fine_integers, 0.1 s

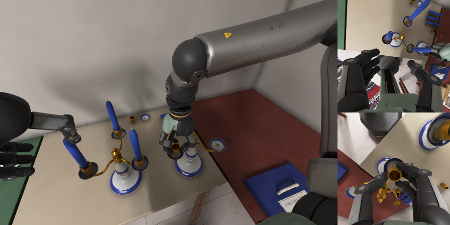R 402 -155 209, -1 1 -100, 62 79 1, 25, tips 0 -20 145, 23 15 146, 0 24 147, -23 9 144. L 351 121 402, 32 -13 -94, 9 -98 17, 64, tips 0 42 145, 23 -40 147, 0 -40 147, -23 -40 147. Base. Camera 133 -28 620, 71 -26 -66, -34 -94 0
40204,-15481,20887,-10188,-29583,-164,2536,0,-1950,14457,2303,1482,14630,0,2356,14726,-2303,855,14446,35063,12109,40163,29476,1798,4717,6437,0,4170,14497,2303,-3991,14664,0,-4037,14686,-2303,-3979,14678,0,0,0

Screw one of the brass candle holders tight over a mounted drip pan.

39973,-15578,20876,-16768,-26436,-52,2638,0,-1975,14445,2303,1556,14633,0,2404,14720,-2303,994,14420,35073,12094,40161,29473,1798,4715,6446,0,4159,14499,2303,-4024,14666,0,-4069,14685,-2303,-3925,14685,7,22,3
